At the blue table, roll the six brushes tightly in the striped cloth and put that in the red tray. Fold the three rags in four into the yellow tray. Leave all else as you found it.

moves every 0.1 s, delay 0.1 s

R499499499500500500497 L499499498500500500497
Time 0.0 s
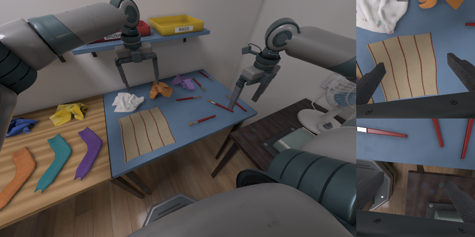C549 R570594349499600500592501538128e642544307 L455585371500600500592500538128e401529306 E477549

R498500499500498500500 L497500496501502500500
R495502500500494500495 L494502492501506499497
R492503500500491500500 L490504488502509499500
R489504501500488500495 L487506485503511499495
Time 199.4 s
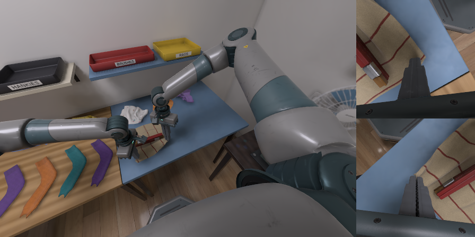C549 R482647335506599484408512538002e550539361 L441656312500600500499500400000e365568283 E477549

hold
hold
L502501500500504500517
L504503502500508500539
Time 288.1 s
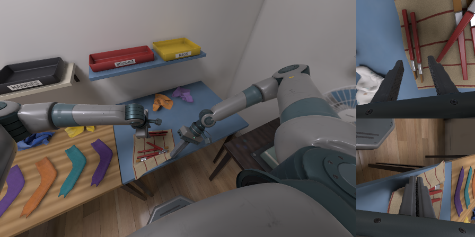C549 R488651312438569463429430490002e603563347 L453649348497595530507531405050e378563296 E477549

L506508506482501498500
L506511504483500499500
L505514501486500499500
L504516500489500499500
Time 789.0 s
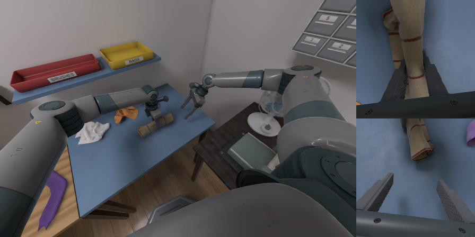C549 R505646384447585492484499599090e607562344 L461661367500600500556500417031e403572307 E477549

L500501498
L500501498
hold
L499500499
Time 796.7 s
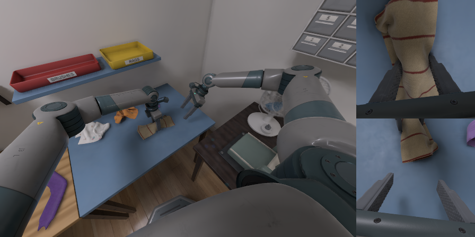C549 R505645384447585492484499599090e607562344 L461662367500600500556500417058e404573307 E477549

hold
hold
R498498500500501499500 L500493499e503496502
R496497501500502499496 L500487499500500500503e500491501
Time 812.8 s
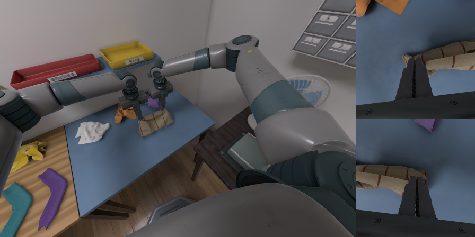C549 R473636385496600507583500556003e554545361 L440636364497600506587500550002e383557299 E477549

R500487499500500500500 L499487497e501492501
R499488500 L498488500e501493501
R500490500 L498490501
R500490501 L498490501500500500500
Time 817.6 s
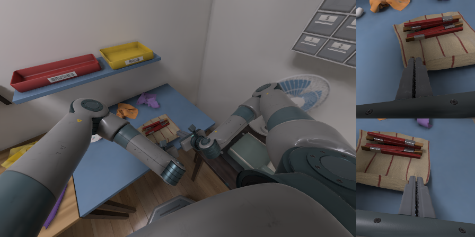C549 R498651348454558567582500557003e594583347 L465651326460558570587500550002e423575312 E477549

R505502492505500503500e512520486 L503502493505500503500e533486504
R502500495 L501501495e521493502
hold
hold
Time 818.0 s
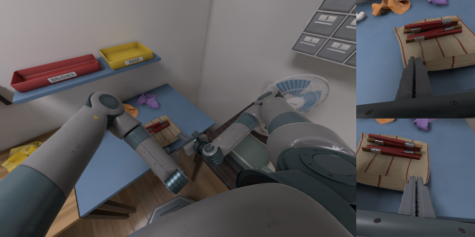C549 R499652346452553570582500557003e598590342 L466652325458553574587500550002e435570314 E477549

hold
hold
hold
R501499498501501500500 L500499497
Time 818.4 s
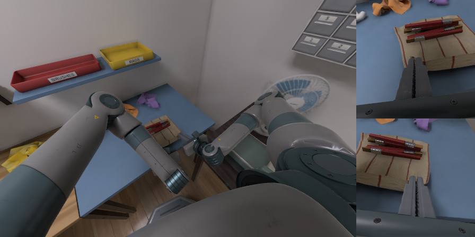C549 R499652346451553570582500557003e598590342 L466652325458553574587500550002e436570314 E477549

R501499497502501501500 L500498497501500501500e507496501
R501498497 L501498496e510495501
R502498497501500501516 L501497496501499501516e510495501
R502498497501500500500 Le506495501
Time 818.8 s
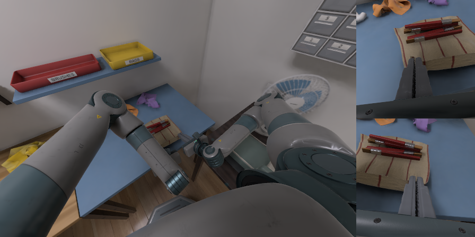C549 R499652345451551571583500556003e598591342 L467652324458552574587500549003e438569314 E477549

R501498497501500500533 L500498497501499500524
hold
R500498498 L501499498
hold
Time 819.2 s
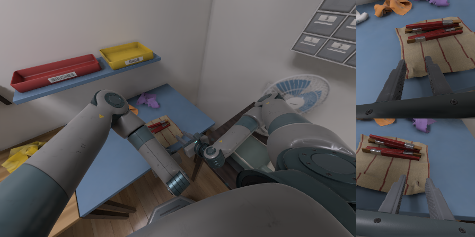C549 R500651345451550571583500556040e599592341 L467651323457551574586500550040e440569314 E477549

R500499498
hold
hold
hold
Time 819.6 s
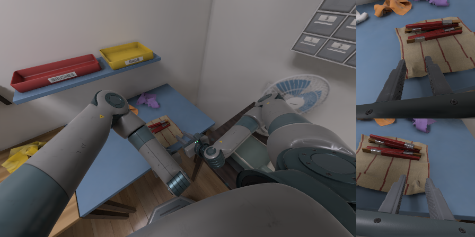C549 R500651345451550571583500556040e599592341 L467651323457551574586500551040e440569314 E477549

R494495507496500497503 L493495506496499498503e480491501
R489490517493500495505 L486490514492498495505e458484500
R483485526489500492500 L479486523489496493500e441474499
R480483530487500491500 L476485526487496491500e438467495
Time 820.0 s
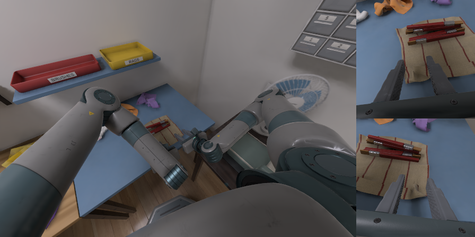C549 R498650349453556568583500556045e597588344 L464649327457557570585500552045e434566315 E477549

R479483531486500490500 L476485528486496491500e440460493
R480486530486500490500e488469513 L477487529486498490500e442462488
R481491529485500489500e477457517 L478491529486499490500
R481494528485500490500e472453517 L479493529486500490500
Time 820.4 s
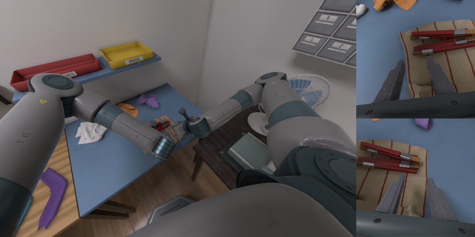C549 R491644360461572557583500556045e592572351 L456645337462573557583500556045e413554312 E477549

R480496528485500489500e468455517 L480497528485500490500
R480498527485500489500e467465513 L480498528485500489500
R481497527485500489500 L481497528486500489500
R482498526485500489500 L481497527486500489500
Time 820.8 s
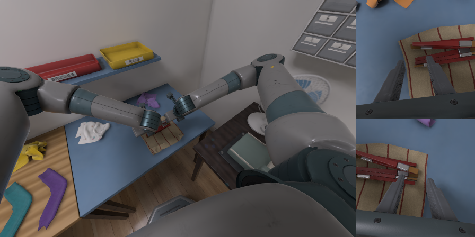C549 R484644371471586542582499557045e582558356 L449644348471587541583501556045e397546306 E477549

R482498524485501490500 L482498525486500489500
R482499523485501490500 L482500524486500489500
R483503522485500490500 L483504523485501489500
R483507522484500489500 L484508523485501489500
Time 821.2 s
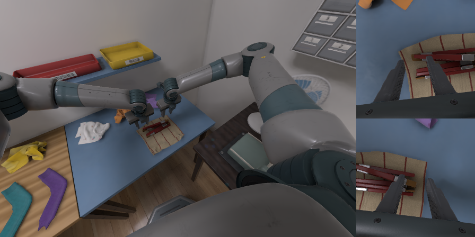C549 R477643380483595525583500556045e569549360 L442644357484596524583500556045e387545301 E477549

R484512521484500489500 L484513522485500489500
R484515520485500489500 L485516521485500490500
R487516516487500491500 L487516517487500491500
R489513513490500493500 L491513513490501493500
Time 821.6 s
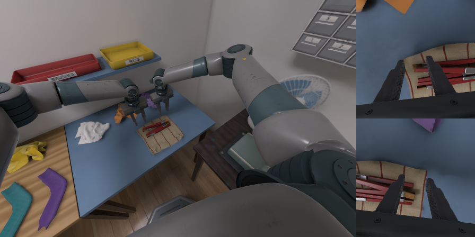C549 R472648389497600505582500557045e553551361 L437649366497600504583500556045e386552301 E477549

R495508507494500496500 L495507507494500495500
R498502502 L498502502498500498500
hold
hold
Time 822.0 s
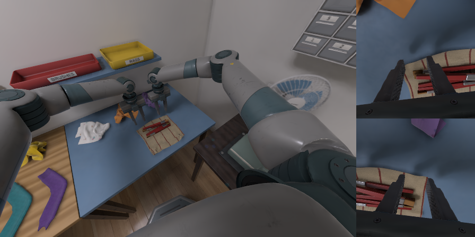C549 R470651391501600497582500557045e543556360 L435652368503600497583500556045e389558302 E477549

hold
hold
hold
hold
R501499499 L500499500
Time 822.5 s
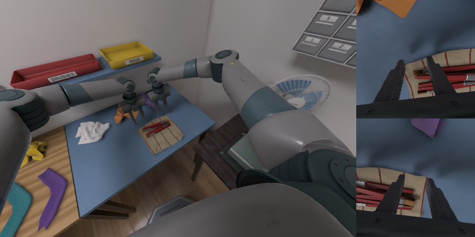C549 R469651391501600498582500557045e543556361 L435652368502600497583500556045e389558302 E477549

hold
hold
hold
R500502498498501498500 L500503496498498499500
R501506496496501497500 L501506493496496497500
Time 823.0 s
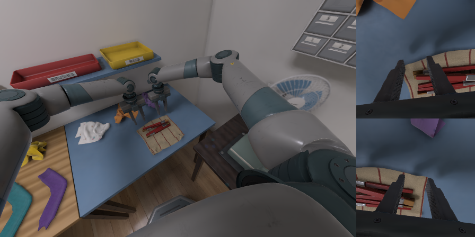C549 R470651391501600498582500557045e543556361 L435652369502600497583500556045e389558302 E477549

R502509494494501495500 L501509491494494495500
R502510493492501495500e478511497 L501510491493493494500e504513501
R502511493492501494500 L501511490492493494500
R502510494492501494500 L501511490492494494500
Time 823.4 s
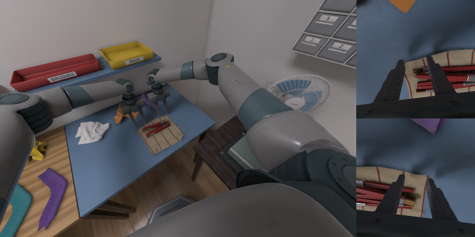C549 R470654390506599491583500556045e538559360 L435655366508599491579500561045e389562302 E477549

R502509495492501494500 L502509491492495493500
R501507496491501494500 L502508491492495493500
R502508496491501494500 L502507492492495493500
R501507496491502494500 L502506493492496492500
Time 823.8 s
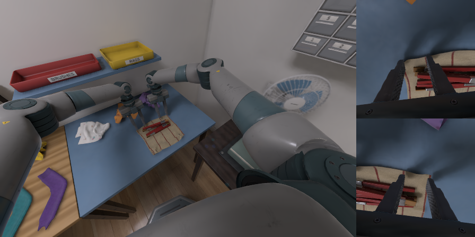C549 R471658389513597480584500555045e529564358 L436658364517597482574500567045e390567302 E477549

R501506496491502494500 L503506493492496492500
R501505496491502494500 L503505494493497492500
R501504496493501495500 L502504494494497494500
R501502496495501496500 L501503495496498495500
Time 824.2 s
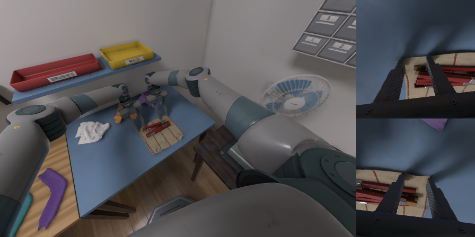C549 R471661388520593468585500553045e517571354 L437661361527592473571500571045e392573302 E477549

hold
R501500496499500499500 L500500498499500499500
hold
hold
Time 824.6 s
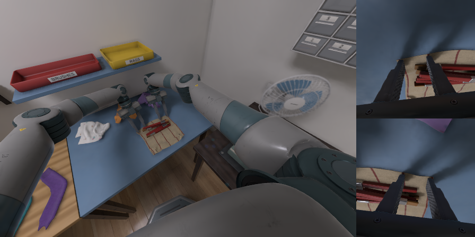C549 R471661388522590463586500552045e510574351 L437662361532590470570499572045e394575302 E477549

hold
R502501497500500500496 L500501499500500500496
R501501497
L501501499
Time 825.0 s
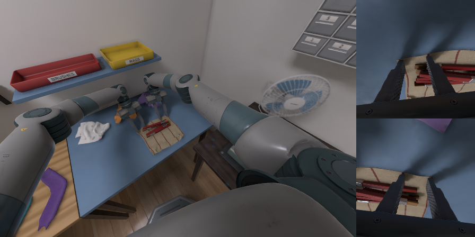C549 R471661388522590463585500552041e509575351 L437662361532590469570500572041e394575302 E477549

hold
hold
hold
R501501497501500500495 L501501499501500501494
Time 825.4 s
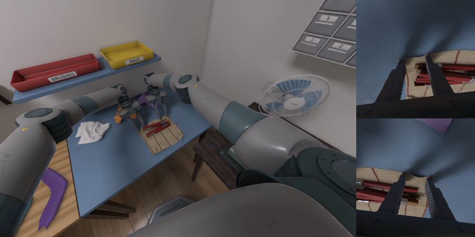C549 R471661388522590463586500552041e509575350 L437662361532590469570500572041e394576303 E477549

hold
R501501498500500500495
R502501498 L500501499500500500500
hold
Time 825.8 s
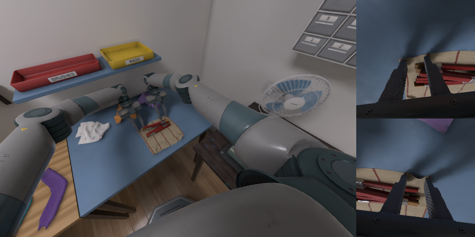C549 R471661388522590463586500552036e509575351 L437662361532590470569500572035e394575303 E477549

hold
hold
R502501498501500500494 L501501499500500500495
hold
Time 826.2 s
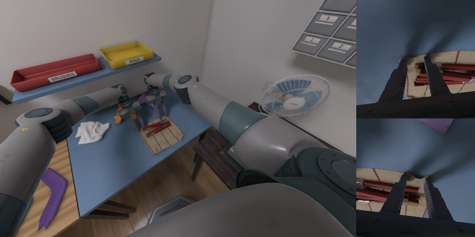C549 R471661388522590463586500552030e508575350 L437662361532590469569500572035e394575303 E477549

L501501500
hold
hold
R501501497
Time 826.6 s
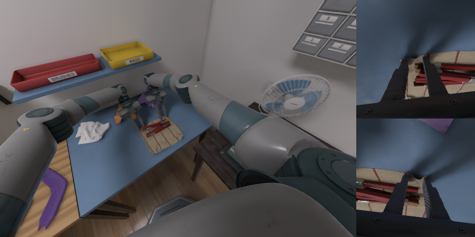C549 R471661388522590463586500552030e509575351 L437662361532590469569500572030e395576303 E477549

R501501497500500500495 L501501499501500501495
hold
hold
hold
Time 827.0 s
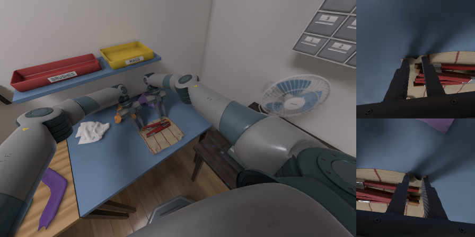C549 R471661388522590463586500552026e509575350 L437662361532590470569500572026e395575303 E477549

hold
R502501498501499500495 L500501499500500500495
R501501497
L500501499
hold
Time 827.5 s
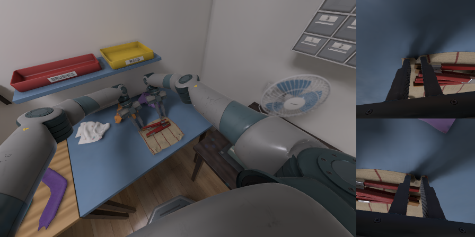C549 R470661387522590463585500552021e509575351 L437662361532590470569500572021e395576303 E477549

hold
R502501498500500500494 L500501499500500500494
hold
R501501498
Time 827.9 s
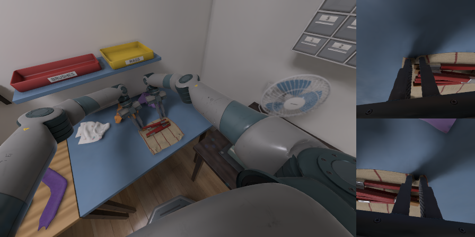C549 R470661387522590463585500552015e509575351 L437662362532590469569500572016e395576303 E477549

hold
hold
L500501499
R502501498501500500492 L500501499501500501492
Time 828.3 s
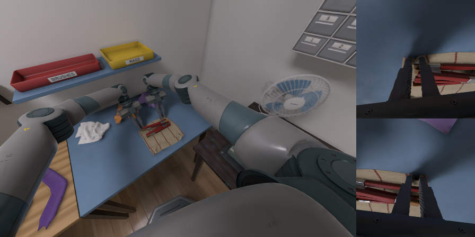C549 R470661387522590463585500552015e508575350 L437662362532589469569500572016e395576303 E477549

R502501498501500500492 L500501499501500501492
R503501498501500499495 L499501498
hold
hold
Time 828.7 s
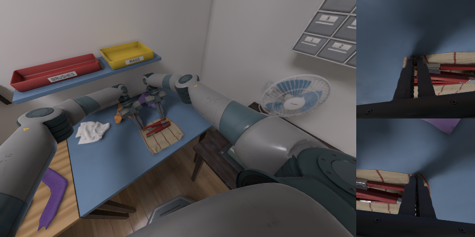C549 R470661387522590463585501552003e509575350 L438662362533590470569499572007e395576303 E477549

hold
hold
hold
hold
hold
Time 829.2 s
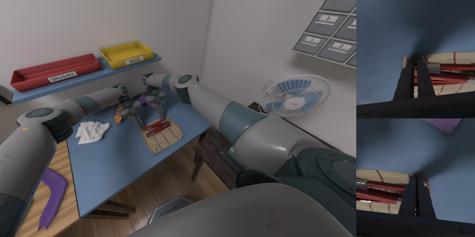C549 R470661387522590463585501553003e508575350 L438662362533590471569498572007e395576303 E477549

hold
hold
hold
hold
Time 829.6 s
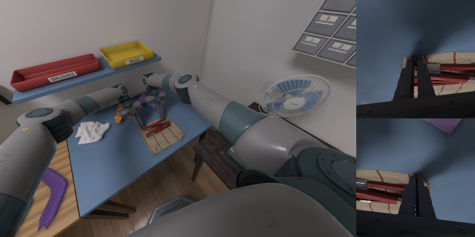C549 R470661387522590463585501553003e508575350 L438662362533590471569498572007e395576303 E477549

hold
hold
hold
hold
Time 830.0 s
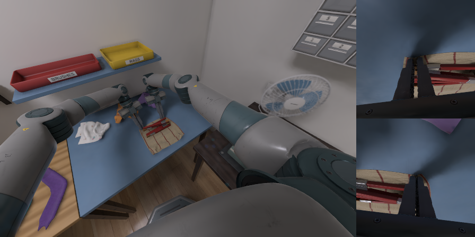C549 R470661387522590463585501553003e508575350 L438662362533590471569498572007e395576303 E477549

hold
hold
hold
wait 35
R504500500503500501500 L498499498501501503500
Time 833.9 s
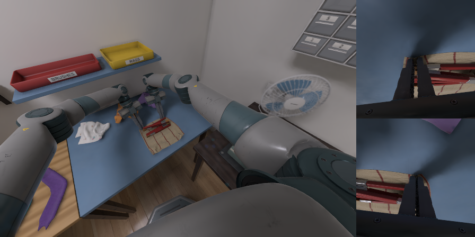C549 R470661387522590463585501553003e508575350 L438662362533590471569498572007e395576303 E477549

R503498499506499503500 L498497499503502505500
R503495499508497504500 L499495500505503507500
R502492499509497505500e531479514 L500492500507504509500
R501491499510497506500 L500491500508504509500
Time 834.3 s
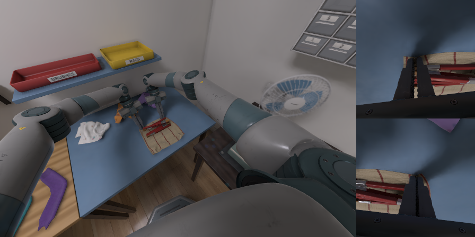C549 R470661386520593468584500554002e517571354 L438661362529592473571499571006e394574302 E477549

R500490499510498506500 L499490501508504509500
R501491498510499506500 L499490500508504508495e496482501
R501490498509500506500 L499490499508504508500
R502490498509500506500 L499490499508503507500
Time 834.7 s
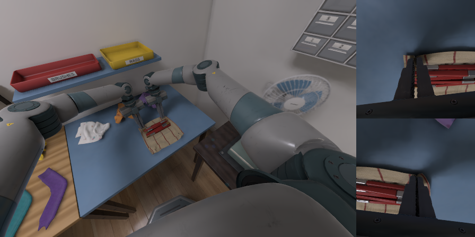C549 R470658386514597480583499556002e528563358 L438658363517597481574500567002e390567302 E477549

R503489498509500506500 L499490497508503507500
R503489497509500506500 L499490496508502507500
R504489497509500506500 L500489496508502507500
R504490496509500506500 L500490496507502507500
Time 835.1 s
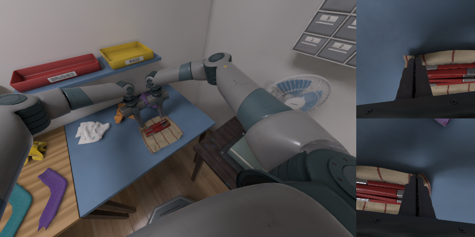C549 R470655385507599491582500557002e538558360 L438655363508599491577499564002e387561301 E477549

R505490496509500506500 L501491495507503507500
R505491495509500506500 L501492494508503507500
R506491494509500506500 L502492493509503507500e499484500
R507491492509500506500 L502492492509503507500
